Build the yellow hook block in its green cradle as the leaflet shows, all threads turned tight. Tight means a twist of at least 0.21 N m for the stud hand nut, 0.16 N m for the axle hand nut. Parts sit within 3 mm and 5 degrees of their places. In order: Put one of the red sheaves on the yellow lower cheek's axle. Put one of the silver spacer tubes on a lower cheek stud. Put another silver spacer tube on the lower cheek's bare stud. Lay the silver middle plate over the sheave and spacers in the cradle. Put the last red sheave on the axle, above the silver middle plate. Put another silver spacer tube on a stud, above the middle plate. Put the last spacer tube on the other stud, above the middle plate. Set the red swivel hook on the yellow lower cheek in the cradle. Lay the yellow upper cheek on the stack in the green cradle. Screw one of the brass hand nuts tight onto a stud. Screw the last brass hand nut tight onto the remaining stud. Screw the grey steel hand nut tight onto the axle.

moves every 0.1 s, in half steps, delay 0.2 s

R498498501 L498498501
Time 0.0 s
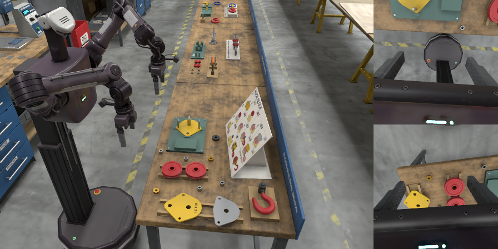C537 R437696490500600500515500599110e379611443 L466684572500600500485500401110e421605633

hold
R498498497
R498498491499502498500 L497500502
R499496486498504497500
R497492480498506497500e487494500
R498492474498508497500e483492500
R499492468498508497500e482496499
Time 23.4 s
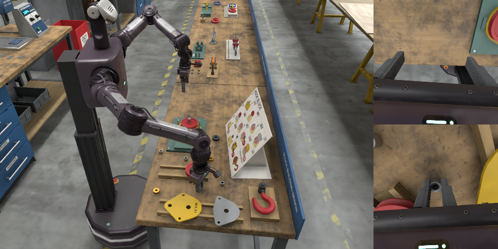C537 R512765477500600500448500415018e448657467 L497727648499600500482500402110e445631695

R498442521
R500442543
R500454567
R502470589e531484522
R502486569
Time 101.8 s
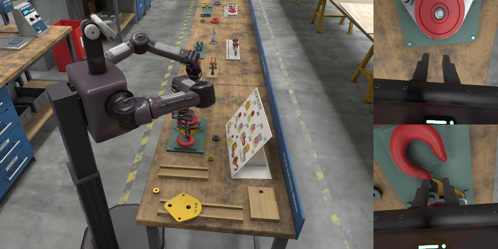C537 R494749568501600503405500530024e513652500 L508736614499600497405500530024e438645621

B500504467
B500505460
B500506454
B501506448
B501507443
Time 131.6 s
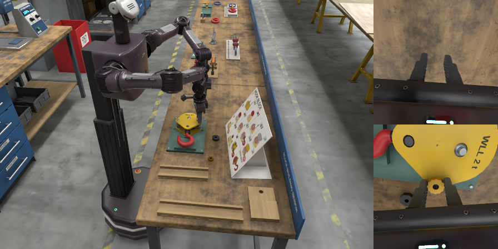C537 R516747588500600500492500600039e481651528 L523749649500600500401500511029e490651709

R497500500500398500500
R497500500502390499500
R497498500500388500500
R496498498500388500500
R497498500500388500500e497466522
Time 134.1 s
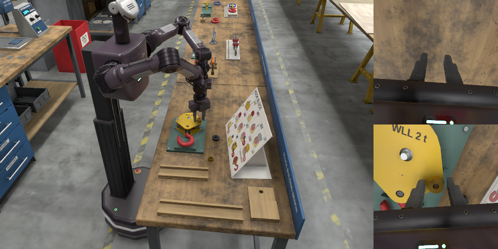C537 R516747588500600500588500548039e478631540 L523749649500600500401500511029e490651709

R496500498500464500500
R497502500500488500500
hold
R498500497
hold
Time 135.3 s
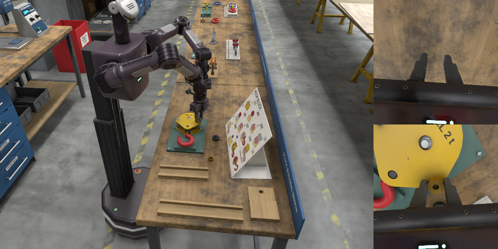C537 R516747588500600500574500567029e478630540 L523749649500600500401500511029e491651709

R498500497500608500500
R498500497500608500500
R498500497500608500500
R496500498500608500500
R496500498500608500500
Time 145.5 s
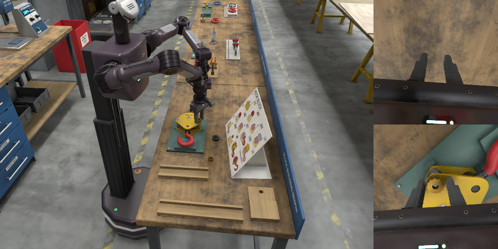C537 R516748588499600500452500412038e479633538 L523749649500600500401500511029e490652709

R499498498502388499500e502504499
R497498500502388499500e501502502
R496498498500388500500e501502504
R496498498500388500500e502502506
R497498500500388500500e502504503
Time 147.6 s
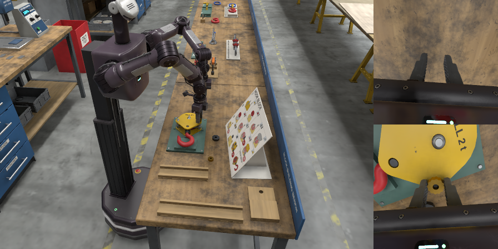C537 R516748588500600500544500590029e477628543 L523749649500600500401500511029e491651709

R498502497500604500500
R498502497500614500500
R498502497500616500500
R498502497500614500500
R498502497500614500500
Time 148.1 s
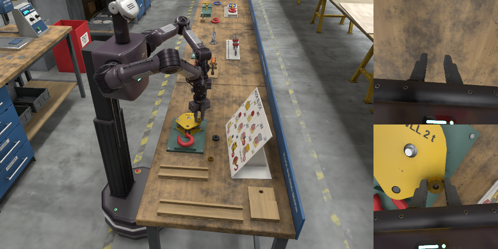C537 R516748588500600500597500524029e480636536 L523749649500600500401500511029e491651709

R496500498500616500500
R496500498500616500500
R495500496500614500500
R495500496500612500500
R496500498500614500500
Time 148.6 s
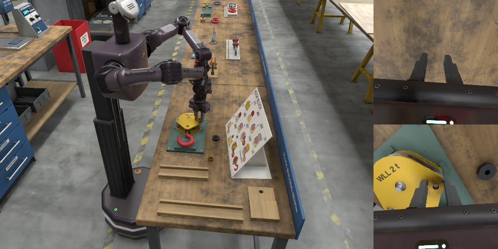C537 R516748588500600500567500426029e481646530 L523749649500600500401500511029e490651709

R496500498500614500500e502518499
R496500498501612502500e501508502
R496500498501612502500e501500504
R496500498500612500500e501508502
R496500498500612500500e501506502
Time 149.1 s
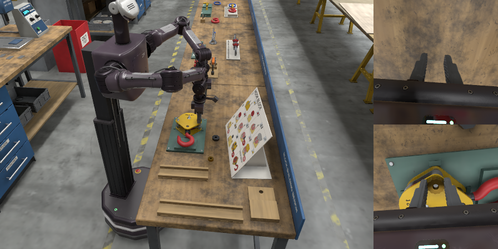C537 R516748588500600500468500405029e481650528 L523749649500600500401500511029e490652709

R496500498500612500500e501500504
R496500498500612500500e501500504
R496500498500614500500e501500504
R496500498500614500500e501508502
R497500500501612502500e502504506
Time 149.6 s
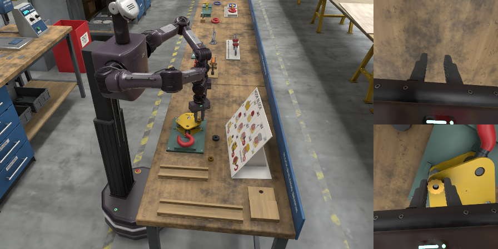C537 R516748588500600500402500483029e481650528 L523749649500600500401500511029e490652709

R497500500501612502500e502504506
R497500500500612500500e502504506
R497500500500608500510e501506502
R497500500500590500500
R497498500500564500500e501512502
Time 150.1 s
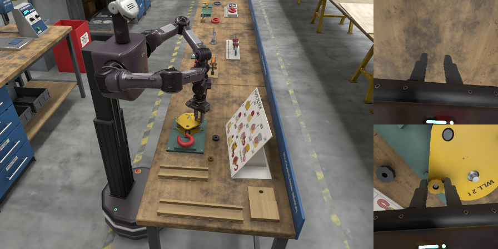C537 R516748588500600500437500578029e481651528 L523749649500600500401500511029e491651709

R499498498500512500500
R498498497500460500500
R496498498500420500500
R497498500500398500500e500468517
R497498500502390499500
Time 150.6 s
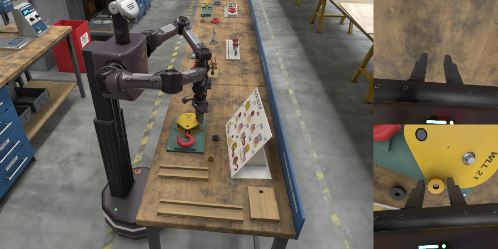C537 R516748588500600500440500580039e481650528 L523749649500600500401500511029e490652709

R497498500502386499500
R498498497500386500500e498468521
R498498497500388500500
R497498500500388500500e496466525
R497500500502388499500
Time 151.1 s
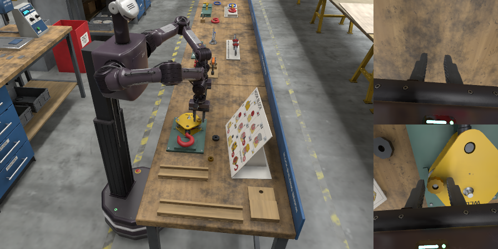C537 R516748588499600500401500487039e481641533 L523749649500600500401500511029e490651709

R497498500502388499500
R496498498500388500500
R496498498500388500500e497484520
R499498498502388499500e500498507
R499500498502388499500e502506499
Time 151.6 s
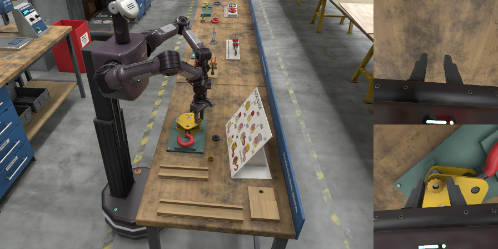C537 R516748588499600500454500411039e479633538 L523749649500600500401500511029e491651709

R498500497502386499500e502508499
R496498498500388500500e501504502
R497498500500388500500e501500504
R497498500502386499500e502502506
R497500500502386499500e501504502
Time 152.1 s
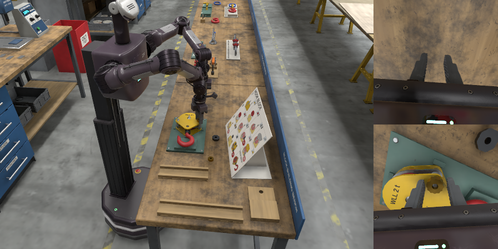C537 R516748588499600500556500417039e479633538 L523749649500600500401500511029e490651709

R496498498500388500500e503508500
R498498497500388500500e501502504
R499498498502388499500e501500504
R497500500502388499500e501502502
R497498500500388500500
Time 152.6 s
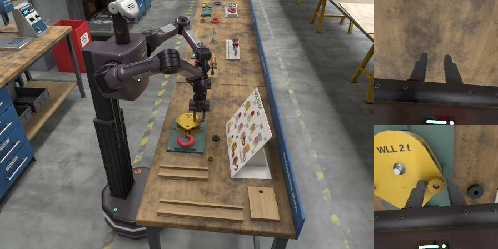C537 R516748588499600500599501510039e479633538 L523749649500600500401500511029e490652709

R496498498500390500481
R497498500499408498500
R497500500500434500500
R498500497500464500500
R498500497
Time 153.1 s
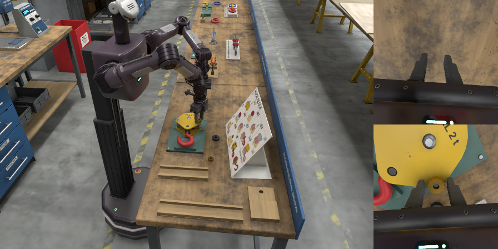C537 R516748588500600499549501587039e477628544 L523749649500600500401500511029e490652709

R496500498500498500500
hold
hold
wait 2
R496500498500524500500
R496500498500552500500
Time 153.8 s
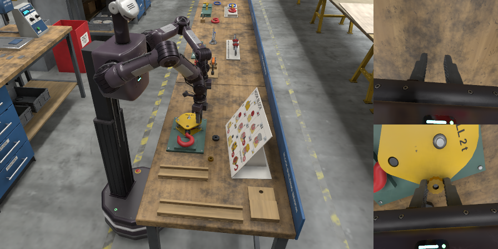C537 R516748588500600500539500592029e477628544 L523749649500600500401500511029e491652709

R496500498500578500500
R496500498500590500500
R496500498500572500500
R496500498500548500500
R496500498500538500500
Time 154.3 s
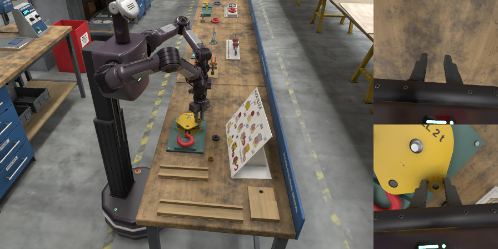C537 R516748588500600500587500550029e479633539 L523749649500600500401500511029e490652709

R496500498500536500500
R496500498500534500500
R496500498500534500500
R496500498500534500500
R496500498500534500500
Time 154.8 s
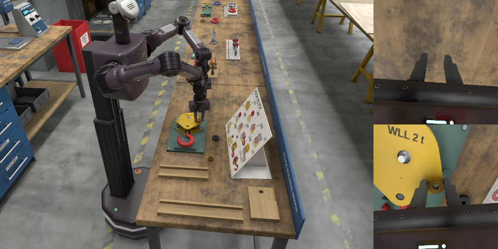C537 R516748588500600500599500517029e480636536 L523749649500600500401500511029e490652709

R496500498500534500500
R496500498500534500500
R496500498500534500500
R496500498500540500500
R496500498500564500500
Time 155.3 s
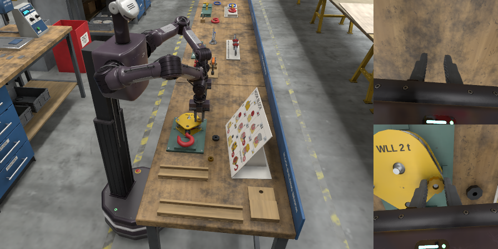C537 R516748588500600500598500481029e480639534 L523749649500600500401500511029e490652709

R496500498500588500500
R496500498500600500500
R496500498500604500500
R496500498500604500500
R496500498500600500500
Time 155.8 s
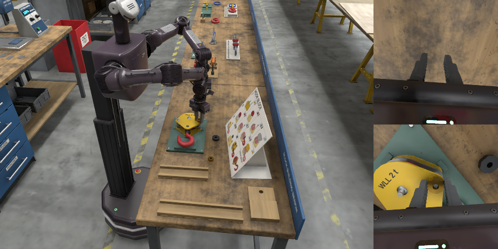C537 R516748588499600500557500418029e481647530 L523749649500600500401500511029e490652709

R496500498500576500500
R496500498500548500500
R499500498500536500500e501494504
R499500498500534500500e500484507
R499500498500534500500
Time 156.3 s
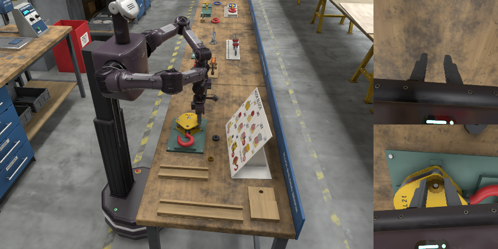C537 R516748588499600500496500400029e481651528 L523749649500600500401500511029e490651709

R498500497500536500500
R498500497500544500500e501500504
R498500497500550500500e500490507
R498500497500536500500
R498500497500520500500
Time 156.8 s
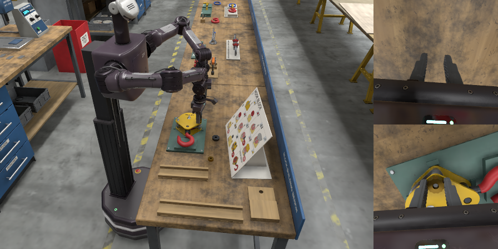C537 R516748588499600501458500409029e481650529 L523749649500600500401500511029e490652709

R498500497500512500500
R498500497500510500500
R498500497500510500500
R498500497500510500500
R498500497500510500500
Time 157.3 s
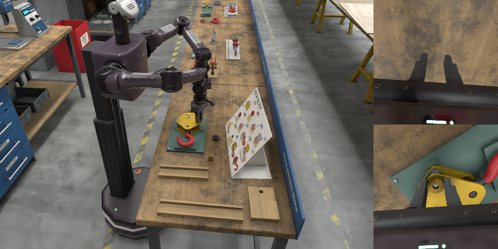C537 R516748588499600501446500416029e481651528 L523749649500600500401500511029e490652709

R498500497500510500500
R498500497500512500500
R498500497499512498500
R498500497499510498500
R498500497500512500500
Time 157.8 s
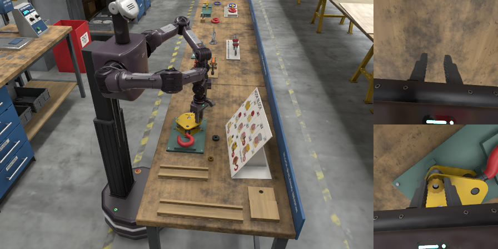C537 R516748588500600501438500422029e481652528 L523749649500600500401500511029e490652709

R498500497500520500500e501494504
R498500497500526500500e502490509
R498500497500522500500
R498498497500516500500
R498498497500512500500
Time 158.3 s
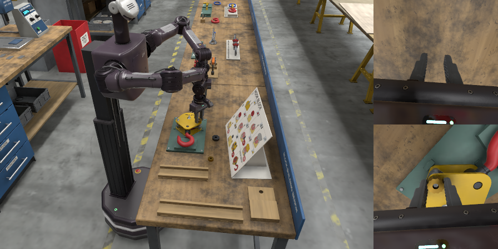C537 R516748588500600501425500434029e481651528 L523749649500600500401500511029e491651709

R498498497500510500500
R498498497500510500500
R498498497500512500500
R498498497500520500500
R498498497500528500500e501500504
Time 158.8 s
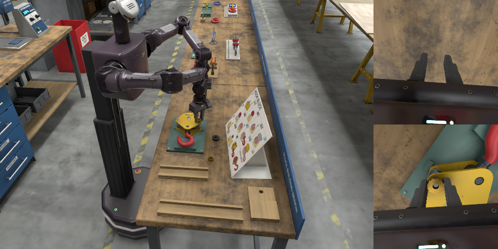C537 R516748588499600501418500442029e481652528 L523749649500600500401500511029e491651709

R498498497500532500500
R498498497497532500500e502492509
R498498497497524500500
R498498497500516500500
R498498497500512500500
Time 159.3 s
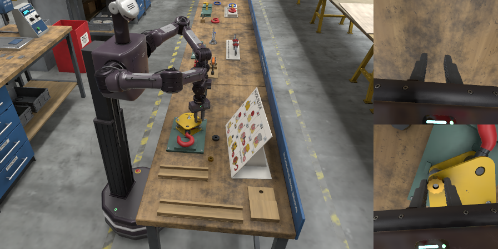C537 R516748588500600500406500466029e481651528 L523749649500600500401500511029e490651709

R498498497500510500500
R498498497500512500500
R496498498500498500500
hold
hold
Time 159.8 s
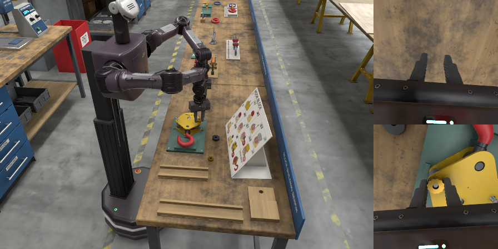C537 R516748588499600501404500472029e481652528 L523749649500600500401500511029e490652709

hold
hold
R496498498500506500500
R496498498500512500500
R496498498500514500500
R496498498500512500500e502494509
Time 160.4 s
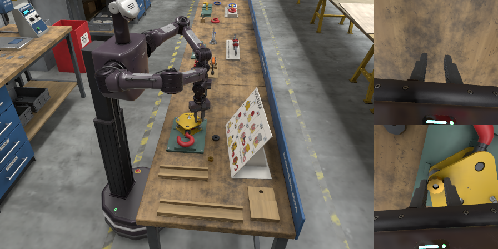C537 R516748588500600501403500475029e481652528 L523749649500600500401500511029e490652709

R496498498500508500500
hold
hold
R497498500500502500510
hold
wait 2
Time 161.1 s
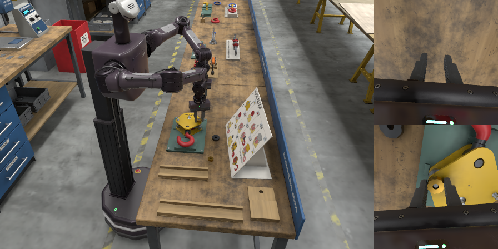C537 R516748588500600501402500480029e481651528 L523749649500600500401500511029e490651709

hold
hold
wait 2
R496488498
R496478495500500500510
R501476484
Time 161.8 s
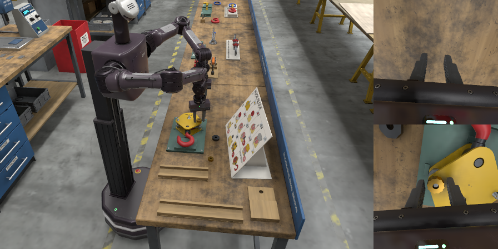C537 R516748588499600501402500481039e481651528 L523749649500600500401500511029e490651709

R503482470500496500500
R508494444500480500500
R513506420500462500500
R515516406502436499500e480482457
R516522401500416497500
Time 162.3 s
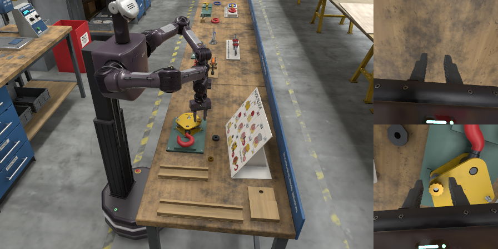C537 R518745577499600500406499466049e479647520 L523749649500600500401500511029e491651709

R518526397499408498500
R516528398499406498500
R516528398499406498500
R517526400500408500500e486508471
R514524409502420499500e486526468
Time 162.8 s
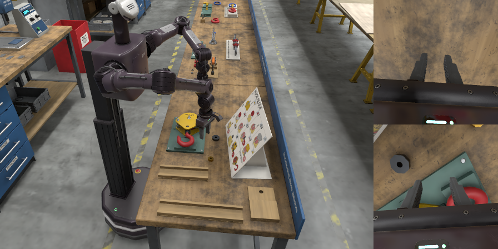C537 R523751552500600500455500411049e473643510 L523749649500600500401500511029e490652709

R512524419500434500500e487534470
R509518436499456498500e490534477
R506514451499476498500e492528483
R503510468e498518494
R501504482500496500500e500512497
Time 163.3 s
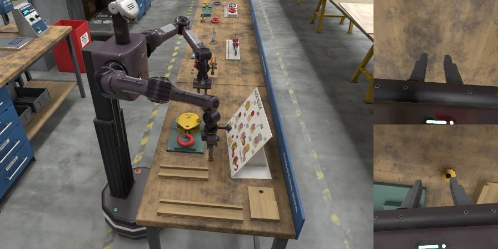C537 R528758530500600500514500401049e469650502 L523749649500600500401500511029e490652709

R498502491e504504505
Re504502505
hold
hold
R497506500500502500500
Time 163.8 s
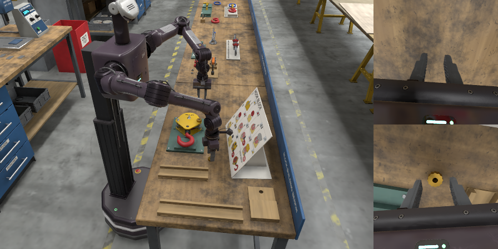C537 R529759526500600500517500401049e469651501 L523749649500600500401500511029e490652709

R497514500
R497522500
R497524500500500500471
R497518500
R497510500
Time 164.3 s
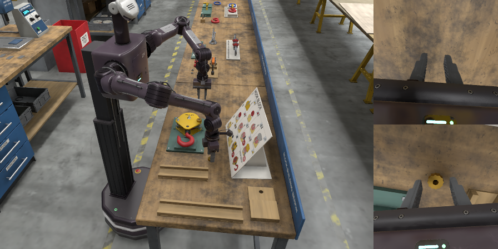C537 R529764526500600500516500401049e470654502 L523749649500600500401500511029e490652709

hold
hold
hold
hold
hold
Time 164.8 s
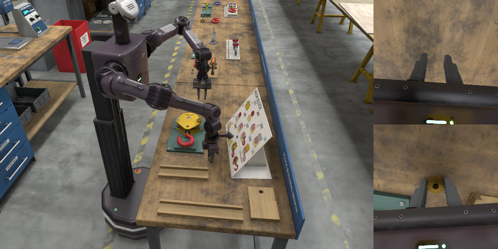C537 R529765526500600500516500401029e470655502 L523749649500600500401500511029e490652709

hold
R497488500 L498500491500500500531
R496476501 L502500479
R494462505499498498500 L505502464
R487452512500494500500 L509506448
R472452526500476500500 L513508430500498500500
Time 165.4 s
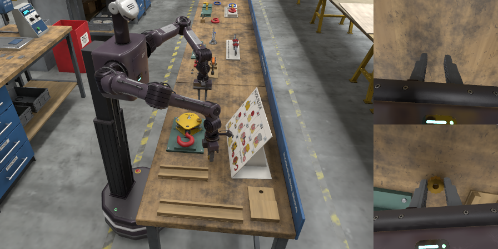C537 R528760527500600500517500401029e469652501 L524749645500600500401500511042e494651706

R461456542500454500500 L518510417
R456464548500434500500 L518510411500496500500e556498411
R453472550501420502500 L520510407
R451480554501414502500 L521510402499498498500
R447484560500412500500 L522510399499496498500
